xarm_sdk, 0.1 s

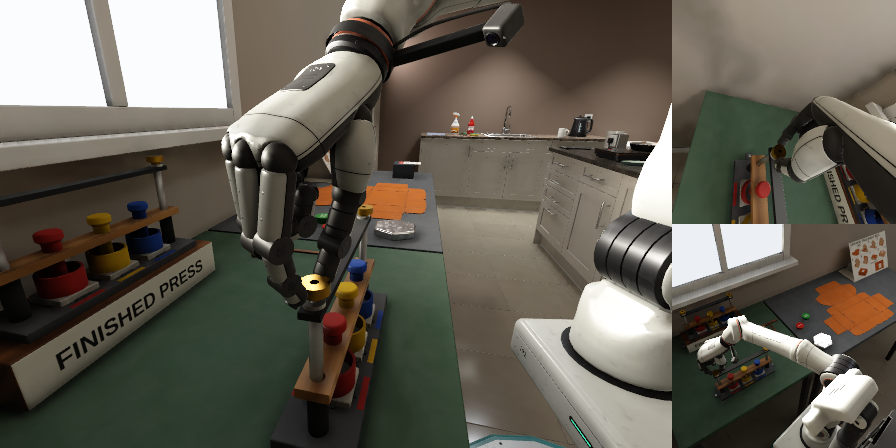R 542 191 197, 1 0 -100, 67 75 1, 9, tips 15 46 177, 26 89 178, 9 63 98, -14 59 88, -31 57 79. Base. Camera 509 453 337, 4 -94 -33, -100 -4 0
arm.set_servo_cartesian([541.6, 190.9, 197.4, 179.7, 0.3, 138.2])
arm.set_gripper_position(54)
arm.move_thumb(15.2, 46.3, 176.9)
arm.move_index(25.6, 89.4, 178.0)
arm.move_middle(9.4, 62.9, 98.2)
arm.move_ring(-13.8, 58.7, 87.6)
arm.move_little(-30.9, 57.4, 78.9)
base.move(0.0, 0.0, 0.0)

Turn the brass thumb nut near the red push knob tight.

arm.set_servo_cartesian([541.0, 191.0, 197.5, 179.8, 0.3, 138.2])
arm.set_gripper_position(0)
arm.move_thumb(22.2, 49.9, 175.9)
arm.move_index(22.1, 85.9, 177.0)
arm.move_middle(9.4, 62.8, 97.4)
arm.move_ring(-13.9, 58.8, 87.1)
arm.move_little(-30.6, 57.4, 78.8)
